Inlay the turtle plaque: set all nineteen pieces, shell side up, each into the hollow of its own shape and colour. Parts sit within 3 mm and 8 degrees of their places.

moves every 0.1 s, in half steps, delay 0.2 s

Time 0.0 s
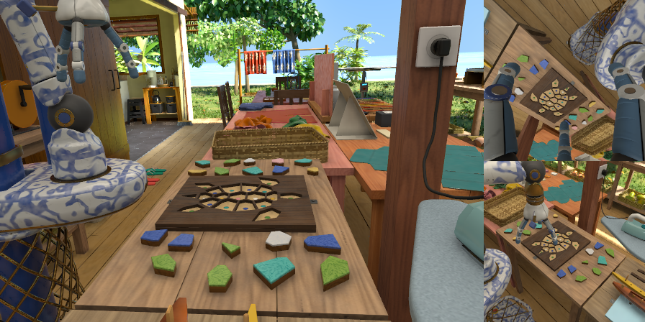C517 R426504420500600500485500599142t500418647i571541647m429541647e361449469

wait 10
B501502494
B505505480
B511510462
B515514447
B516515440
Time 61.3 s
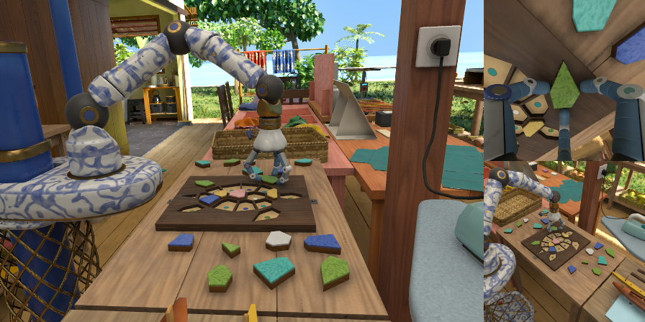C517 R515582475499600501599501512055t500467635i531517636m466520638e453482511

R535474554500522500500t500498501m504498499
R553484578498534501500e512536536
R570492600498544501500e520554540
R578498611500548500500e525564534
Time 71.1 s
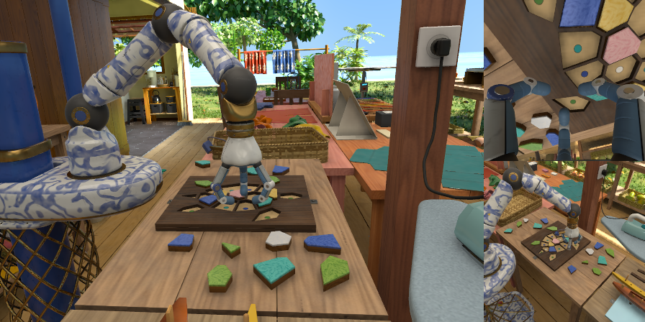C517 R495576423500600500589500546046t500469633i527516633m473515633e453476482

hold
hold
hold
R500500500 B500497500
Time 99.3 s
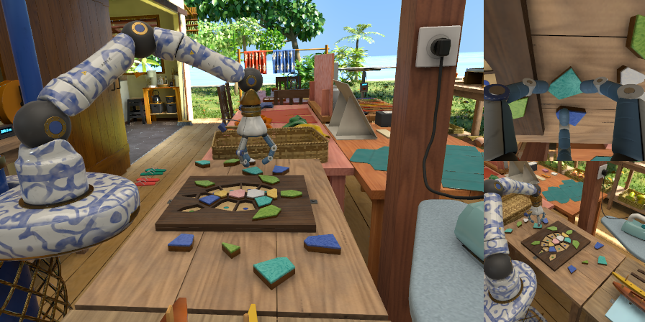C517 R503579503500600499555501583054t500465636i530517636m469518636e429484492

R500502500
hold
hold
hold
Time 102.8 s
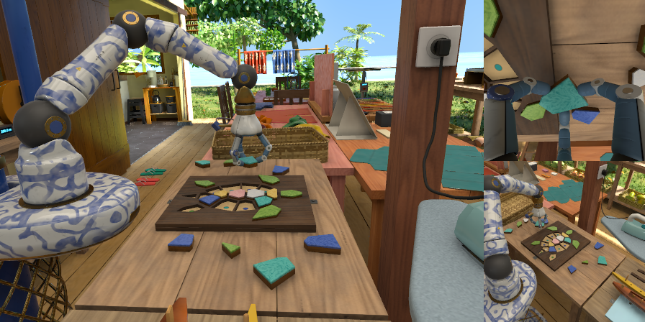C517 R499575494500600500560500580046t500468634i526515632m474515633e426478489

R455512404498520501500e491474474
R471518434498514501500
R486518465
R496516488
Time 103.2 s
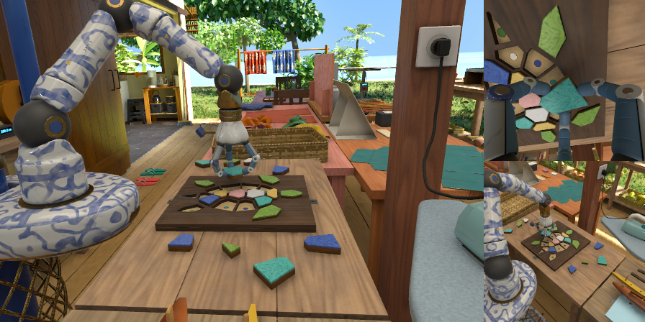C517 R488576468500600500574500567046t500468634i526515632m474515633e421468481

R498512497498502501500
hold
hold
hold
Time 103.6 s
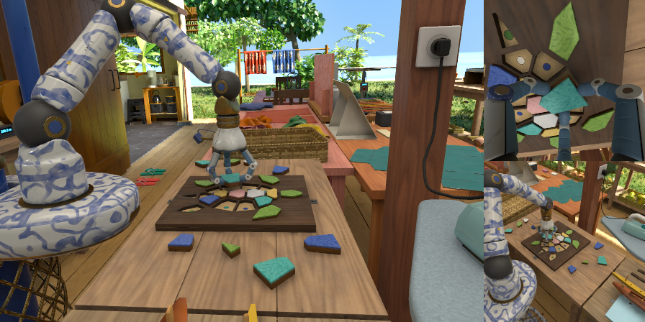C517 R487579465499600499575501566046t500468634i526515632m474515633e423468480

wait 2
R500510500499500498500
R500518500i495497498m506495497
R501520502499502498500
R501516502
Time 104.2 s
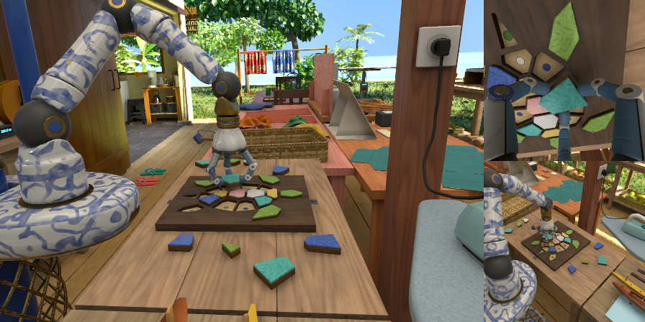C517 R487580465500600499576501566046t500468634i526515632m474515633e423469481

R500512500
hold
R500502500
hold
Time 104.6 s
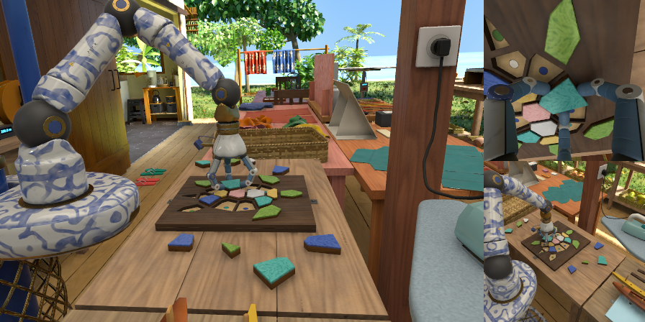C517 R487583466500600498576501565046t500468634i526515632m473515633e425471482

hold
Rt500504498i496498499m504496498
Rt500501500i499499500m502499500
Rt500500501i501500500m500501500
Rt500499502i501501500m499501500
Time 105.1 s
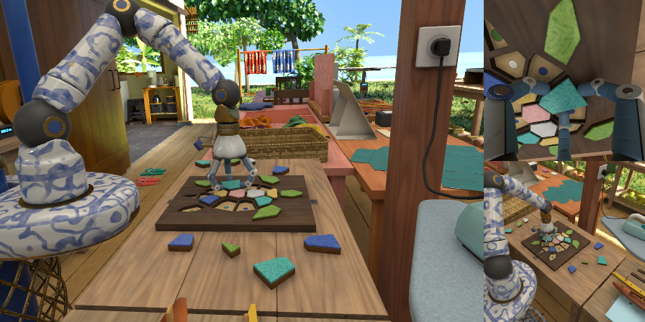C517 R487584466500600498576501565046t500468633i526515632m473515633e425471482

Rt500498502i501501500m498501500
Rt500497504i502501502m498501502
Rt500493506i505503506m495502506
hold
Rt500492504i504503505
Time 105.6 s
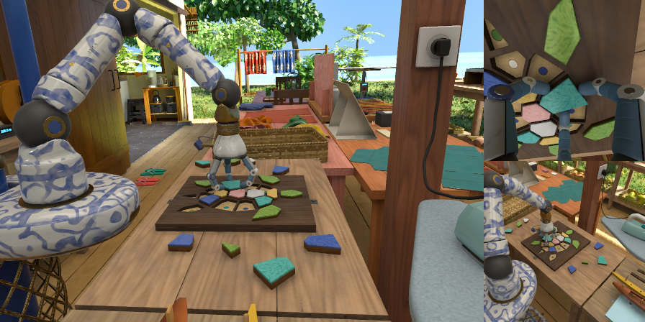C517 R487583466500600498576501565049t500468634i528516633m471517634e425471482

Rt500495501i505503505
Rt500495500i506504505
Rt500497499i507504505m501500500
R499508498i508505505
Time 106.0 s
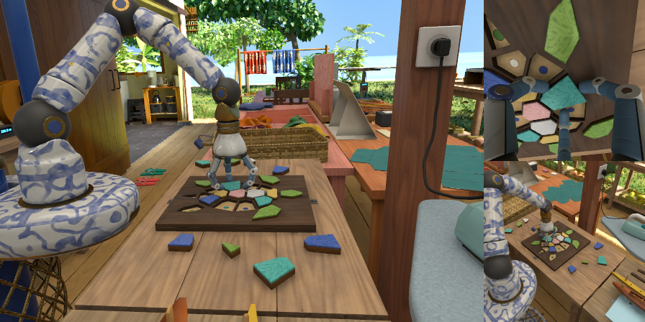C517 R487582466500600499576501565055t500465637i529516637m467519639e424470481

R499502498t500500501i509505505
R500496500t500501502i509505505
R500484503t500501503i510505505
R499472506500498500500
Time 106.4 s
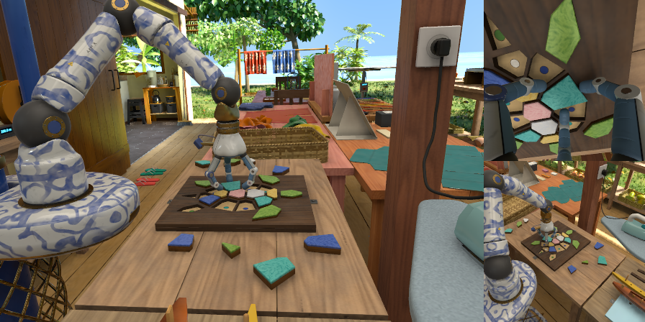C517 R487582465500600499576500565057t500462637i529517638m467519639e424470481

R499466516500492500500t500500501i500500499
R500468533500486500500i495497497
R502478566498474501500i495497497e477502520
R502488596498464501500e480512530
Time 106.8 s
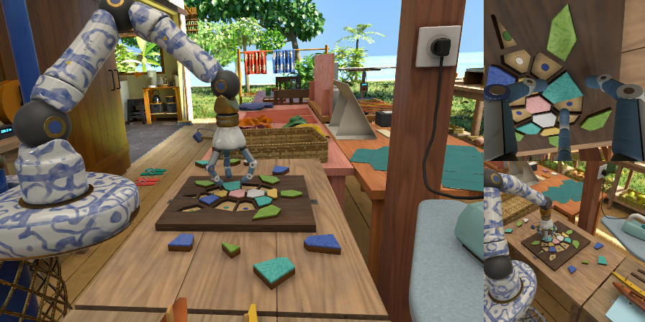C517 R487577467500600499574500567063t500463640i538522643m467519639e422468480

R502496616500454500500e485516534
R502498623502450499500
R503500630501448502500
R503502630501450502500
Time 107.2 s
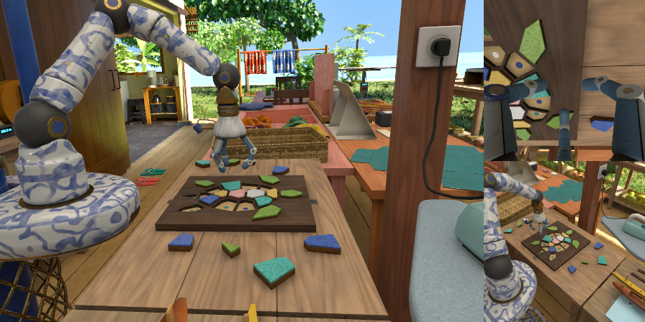C517 R487574485500600499556501583059t500463639i533519640m467519639e417469485

R503504628503450500500e505536536
R502506626503450500500e506542538
R500512610503458500500e511542532
R503516588502466499500
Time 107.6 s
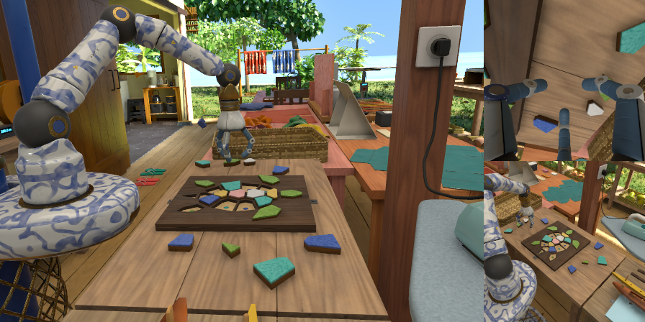C517 R487574513500600499521501598060t500463639i533519640m467519639e417475492

R504518555502478499500
R502518529503488500500
R500514507
R498510501
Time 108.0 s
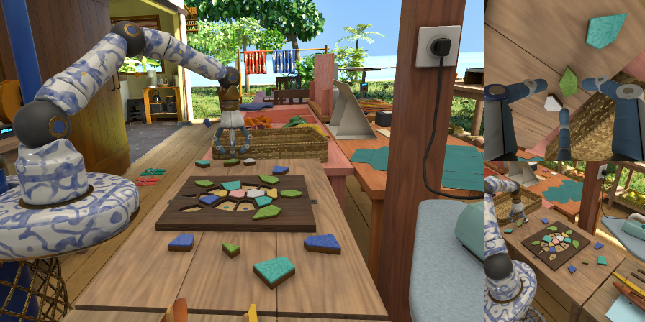C517 R487578532500600499496501600060t500463639i533519640m467519639e420484498

R500506500
hold
hold
hold
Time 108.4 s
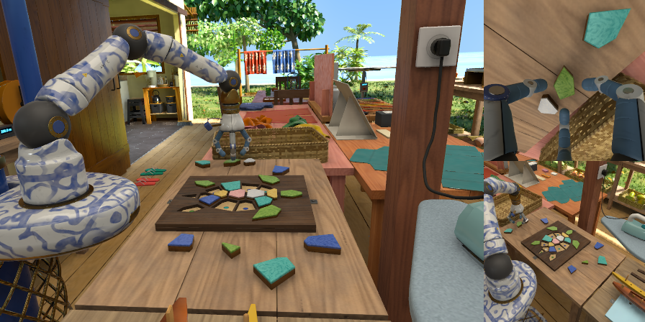C517 R486580533499600500494500600060t500463639i533519640m467519639e420485499

hold
R500506500499500498500t500503496i495497494m504497494
R500514500t500504494
R501518502t500504495i496498494m504498494
R503520500499500498500
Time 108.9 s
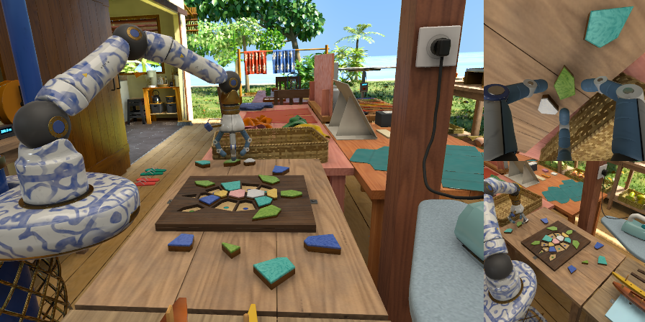C517 R487580533500600500494500600057t500463639i532518638m469518638e420485499

R502522499t500501499i499500499
R500522500t500501499
R500512500t500500503i497498499m503498499
Rt500499502i500499500m500500501
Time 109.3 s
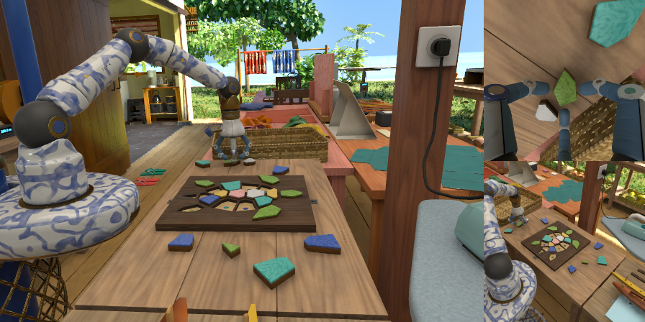C517 R487585533501600499494501600048t500467633i528516633m473516632e421487500

Rt500501500i499499500m500499500
Rt500501498i501501501m499500501
Rt500503497i498499500m502499500
Rt500504498i496498500m504498500
Rt500504499i495497500m504498500
Ri496497500m504498500
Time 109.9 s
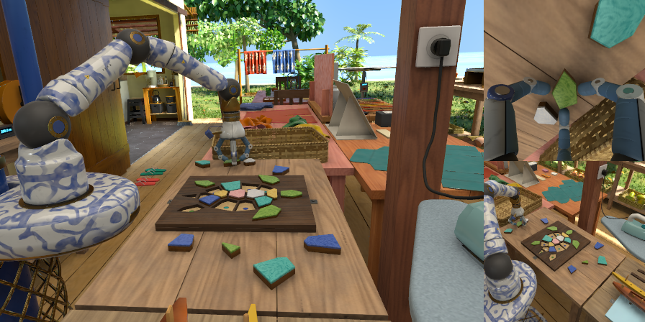C517 R487586533501600499494501600046t500469633i527515633m473515633e421488500

Rt500506500i496497500m504498500
Rt500501500i499499499m501499499
Rt500503499i496498498m503498498
Rt500504497i493496495m506496496
Ri494496497
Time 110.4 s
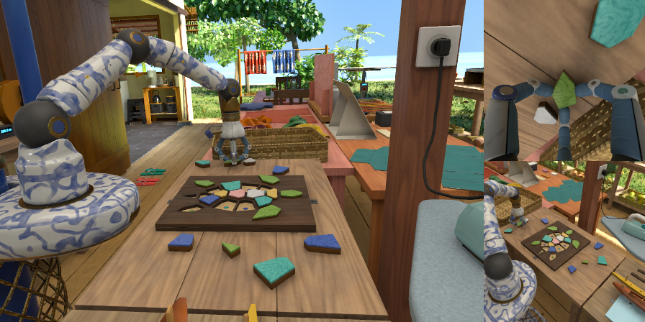C517 R487586533501600499494501600037t500473633i523513633m477513633e421488500

Rt500504498
hold
hold
R500490500
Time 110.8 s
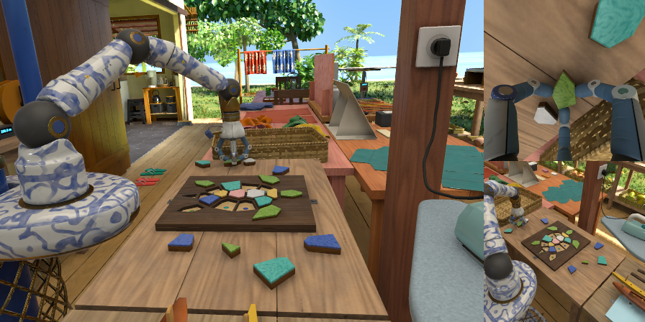C517 R487586533501600499494501600036t500473632i522513633m478513632e421488500

R499476498
R497462492
R495452484e484472489
R490450457500504500500e476458481
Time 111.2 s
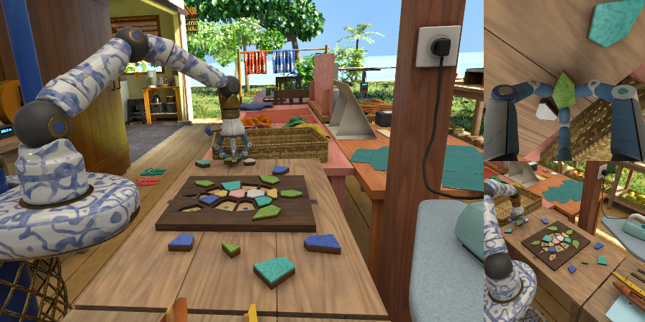C517 R487584533501600499494501600036t500473632i522513633m478513632e421487500

R483454430499506498500
R477468402499508498500
R473484388499508498500
R472496379498508497500e474446452
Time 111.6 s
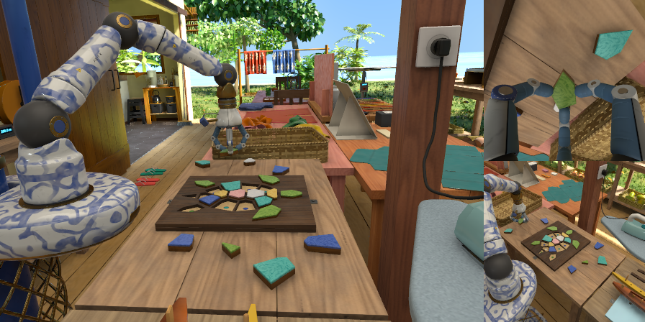C517 R485573522502600499497501600036t500473632i522513633m478513632e416478495

R469500376498508497500e476452451
R468500374498510497500e480456447
R471500374498510497500e485460446
R471500374498510497500e488464444
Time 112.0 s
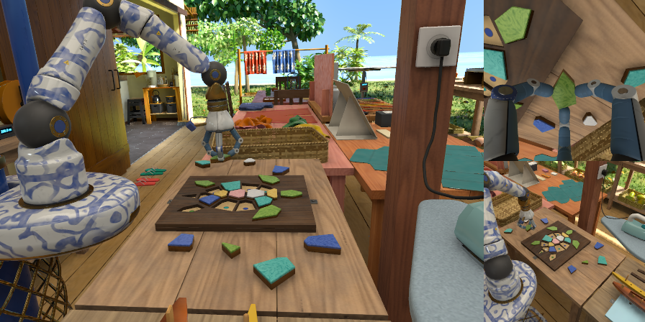C517 R479572497504600499503501600036t500473632i522513633m478513632e411465484

R470500373497510500500e490468443
R472500376497510500500e491474444
R472500376498508497500e492476443
R471504374498510497500
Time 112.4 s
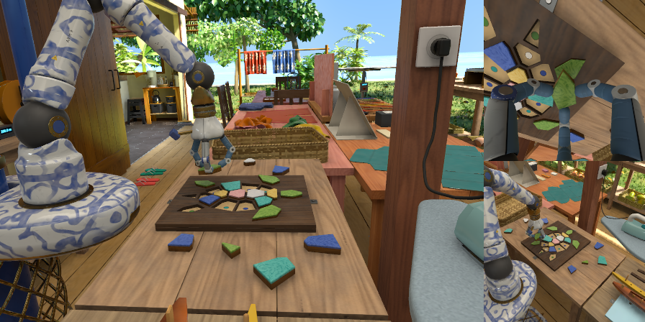C517 R474572470506600498511501599036t500473632i522513633m478513632e408457471

R470506377498510497500
R475512394498508497500
R481514414498506497500
R489516446497504500500
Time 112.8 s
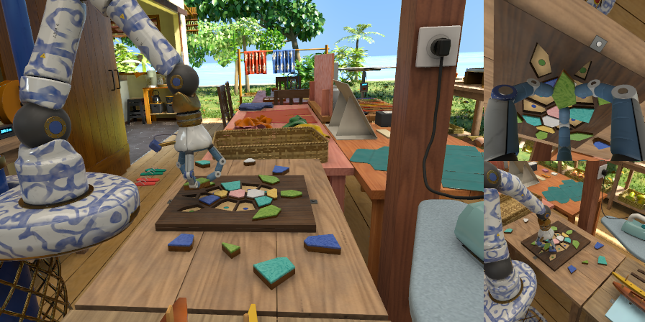C517 R469573447508600498516501599036t500473632i522513633m478513632e408452458

R494516472
R497514490
R499510496
hold
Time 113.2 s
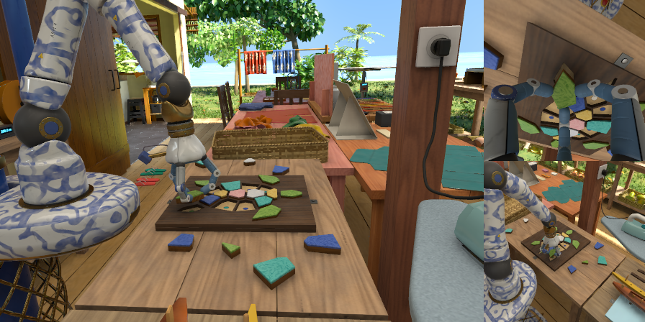C517 R466576435509600497519501598036t500473632i522513633m478513632e410452454

hold
hold
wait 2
R501506502503502500500
R500514503
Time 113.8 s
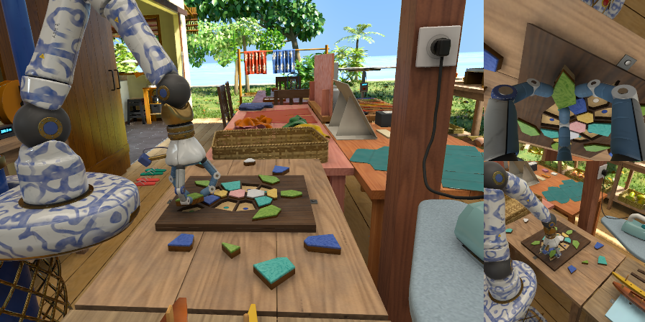C517 R466578434509600496519502598036t500473632i522513633m478513632e412453454

R498518501503500500500
R499516498
R500514500
R501508502
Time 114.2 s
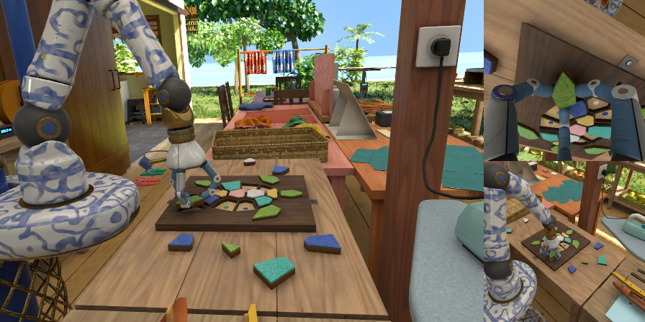C517 R466580434509600498520500598036t500473632i522513633m478513632e414453454

R500504500
hold
hold
hold
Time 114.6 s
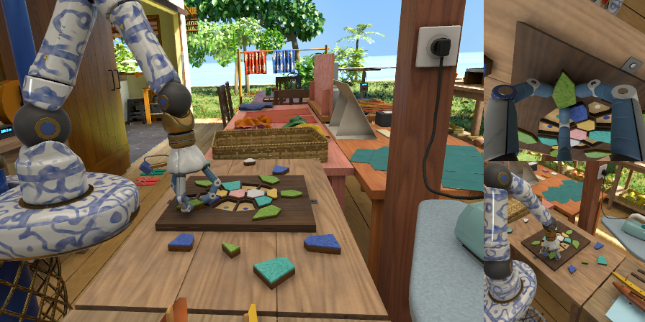C517 R466582434509600498520500598036t500473632i522513633m478513632e416454454

Rt500502499i497498498m502498499
Rt500499500i499500500m501500500
Ri501500500m499501500
Rt500498500i502501500m498501500
Rt500498500i502501500m498501500
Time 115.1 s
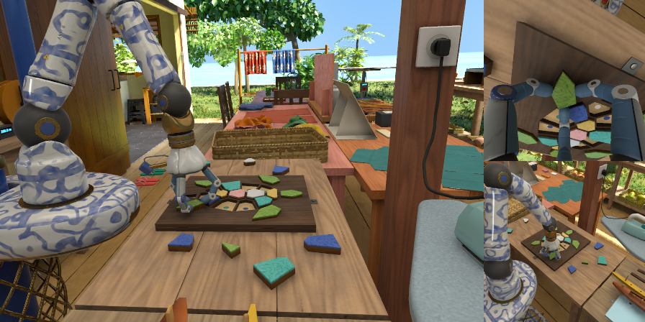C517 R466582434509600498520500598037t500472632i522513633m478513632e416454454

Rt500497500i503502500m497501500
Rt500499500i503502500
Rm498501500
R500496500
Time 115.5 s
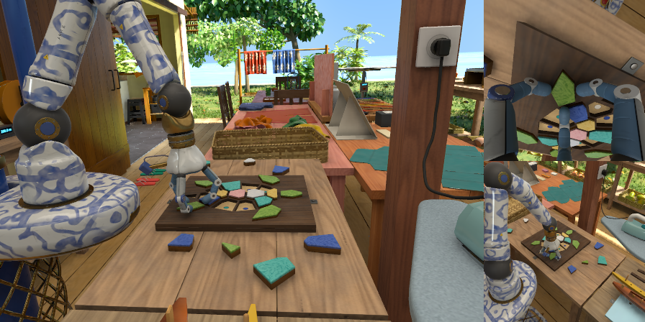C517 R466582434509600498520500598043t500469632i525514633m475514633e416454454

R500492500e495500506
R500486497
R500480493
R498476471501502502500
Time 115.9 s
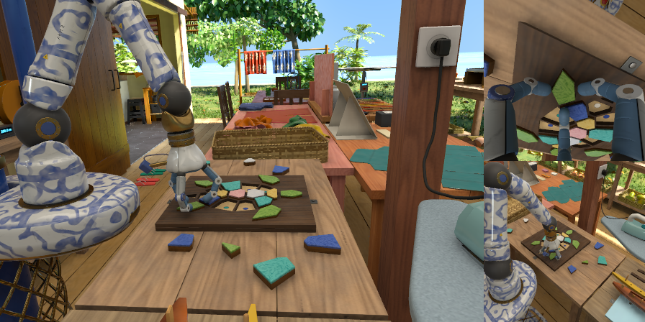C517 R466581434509600498520500598045t500470632i526515633m474515633e415454455

R497476442501502504500
R498484411500502507500
R499494386500502507500
R497504380502502509500e559522468
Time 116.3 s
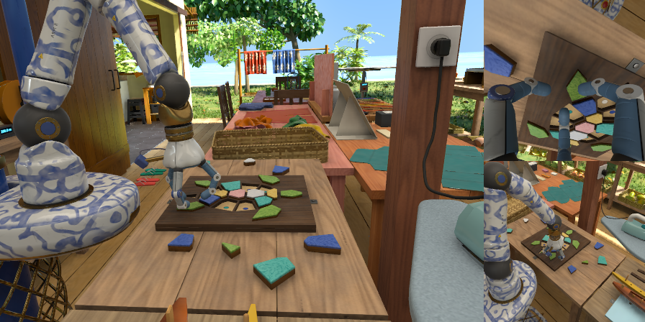C517 R466576426507600499521500598045t500470632i527516633m474515633e413453452

R496512388500502507500e563528470
R499518418499502506500
R499518456
R498516481498502501500
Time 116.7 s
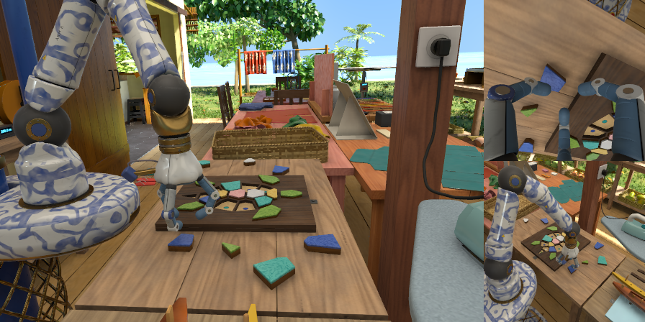C517 R466578402502600500522500598045t500470632i527516633m474515633e424457445

R501512494
R502506499
R500502500
hold
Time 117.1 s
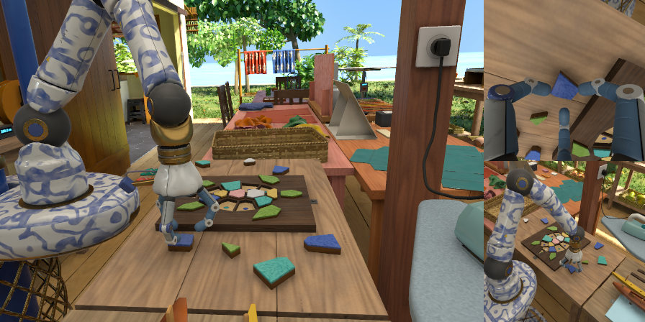C517 R466581398500600500523500597045t500470632i527516633m474515633e430460442

hold
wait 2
R497510500500498500500
R497520500
R498524501500498500500
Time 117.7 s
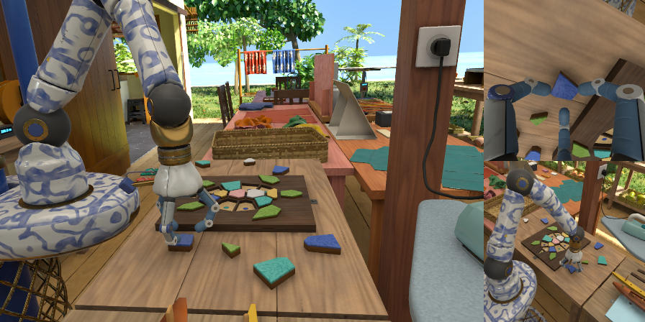C517 R466581398500600499523500597045t500470632i527516633m474515633e430460442

R500522500
R500514500
hold
hold
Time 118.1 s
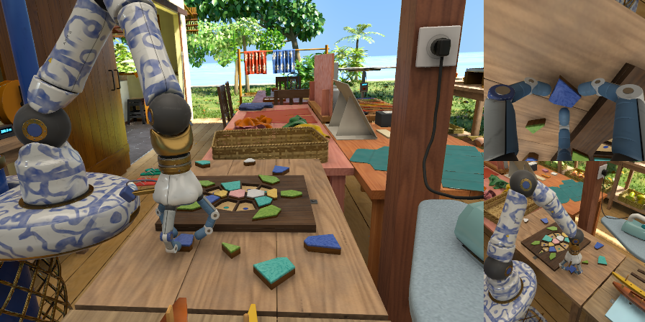C517 R466586398500600499522501598045t500470632i527516633m474515633e433461441

hold
Rt500503500i495497500m504498500
hold
Rt500505500m504498500
Rt500505501i495497500m504497500
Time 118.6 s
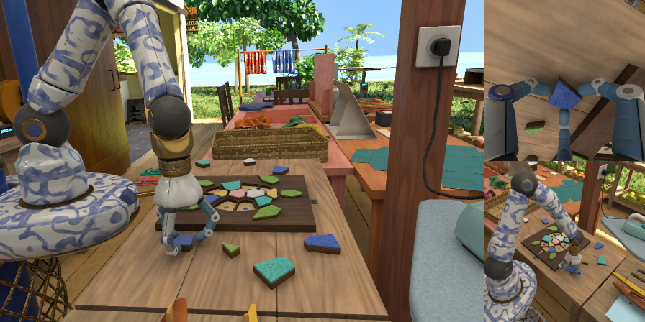C517 R466586398500600499522500598044t500470632i526515633m474515633e433462441

Rt500499500i499499499m501500500
Rt500500499i496498498m503498498
Rt500503497i494496496m506497496
hold
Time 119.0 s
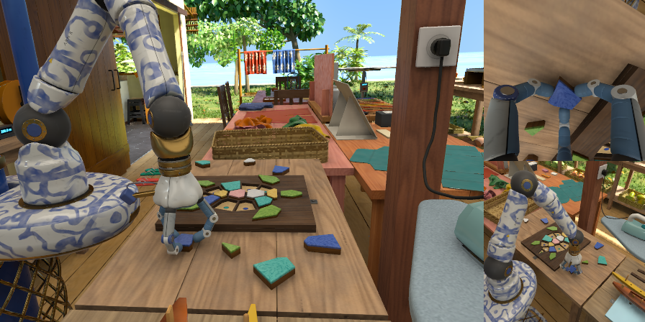C517 R466586398500600499522500598037t500473633i522513633m477513633e433462441

hold
hold
R500488500t500503499
R500476500
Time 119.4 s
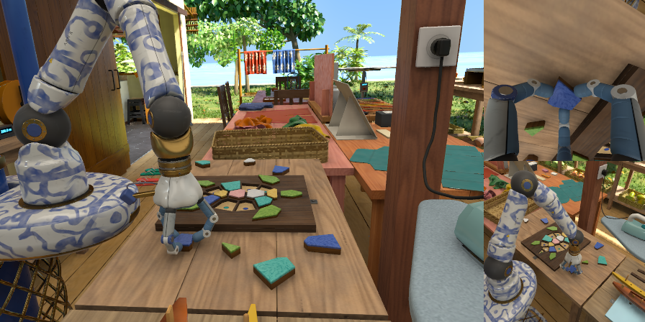C517 R466586398500600499522500598035t500474632i521512632m478512632e433462441

R501464504500504500500
R501456512500512500500
R505452526500528500500
R508458544503546500500e470486540
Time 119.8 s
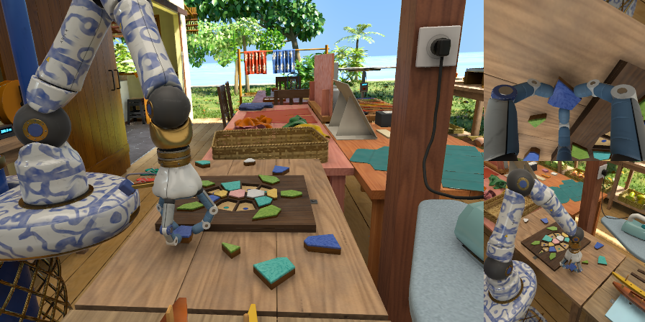C517 R466581399501600499524501597035t500474632i521512632m478512632e430460442

R513472560504566499500e479494548
R514488572504578499500e485500554
R513496578504584499500e488506557
R514500579506586501500e489508558
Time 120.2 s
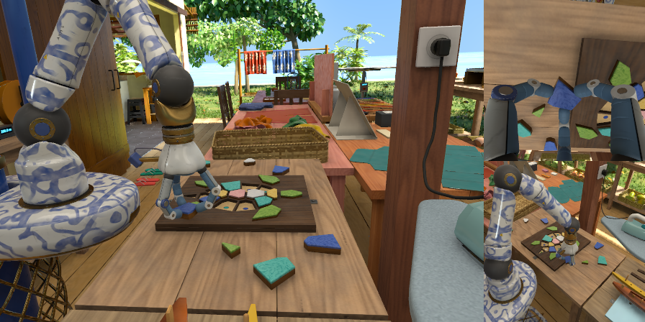C517 R468573409501600500558499581035t500474632i521512632m478512632e423456449

R516500578507586500500e490512557
R515500576507586500500e489514558
R513498578508586501500e486516561
R514500579508586501500e487520562
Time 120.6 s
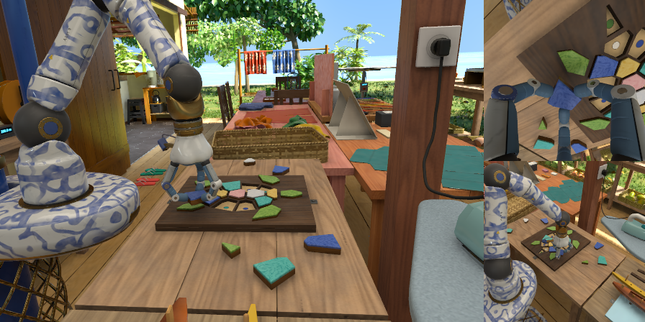C517 R470573426502600503595497532035t500474632i521512632m478512632e420458462

R516500578507584502500e485524564
R515500576507584502500e484526562
R514502575510584503500e483528558
R512506573510582503500e485532556
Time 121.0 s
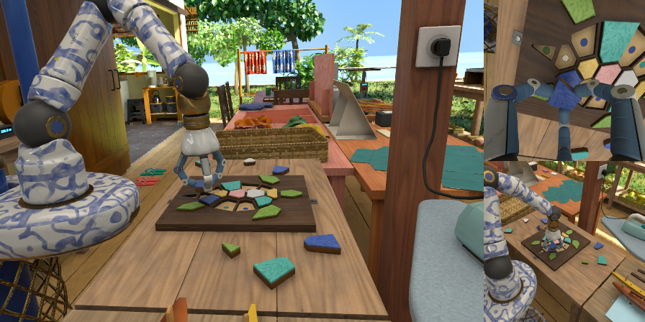C517 R473573443504600505595498470035t500474632i521512632m478512632e417463476

R512512566510572503500e487532550
R511514554507558502500
R507516532506538501500
R502516516503518500500i494498497m505497498
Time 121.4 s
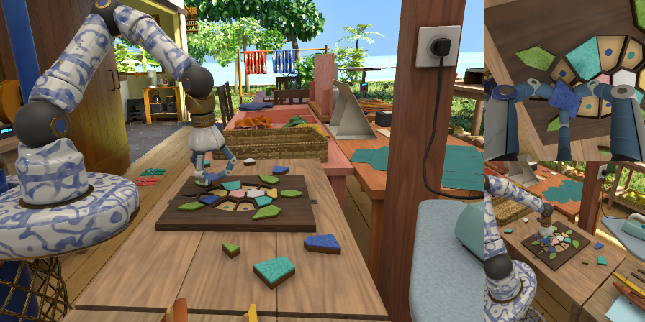C517 R475574456505600508569502428035t500474632i521512632m478512632e413469488

R501512504502508499500
R500508500
R500504500
R500502500500498500500
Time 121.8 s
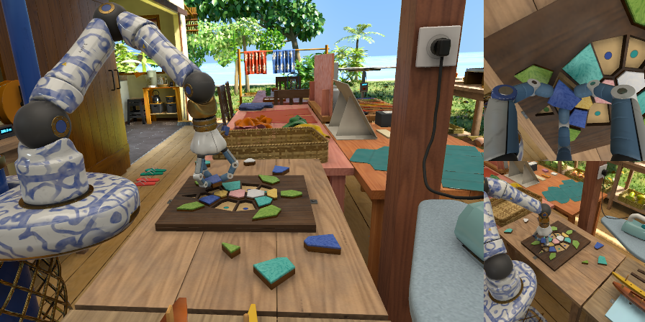C517 R476578461506599509554504416035t500474632i521512632m478512632e413472491

hold
hold
hold
R500508500500498500500
R500516500500496500500
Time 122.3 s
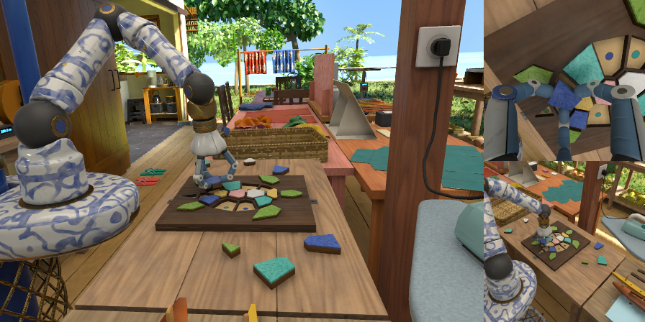C517 R476578461506599509554504416035t500474632i521512632m477512632e413472491

R502520499
R502516499
R501508502
hold
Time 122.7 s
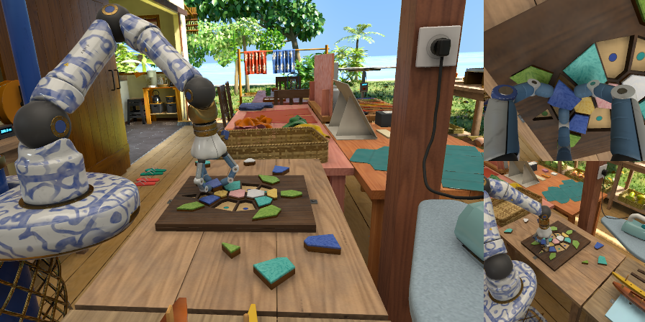C517 R476581461506599509556504417035t500474632i521512632m477512632e415473491

R500500500
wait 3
Rt500502499i497499499m503499499
Rt500499500i499500500m501500500
Ri501500500m499500500
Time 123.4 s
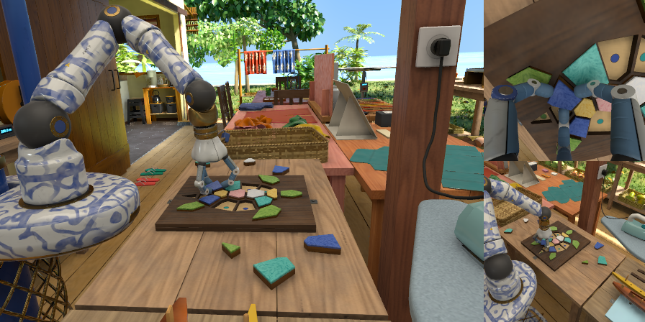C517 R476582461506599509556504417035t500474632i521512632m477512632e416474491

Rt500498500i502501500m499501500
Rt500498500i502501500m498501500
Rt500497500i503502500m498502500
Rt500498500
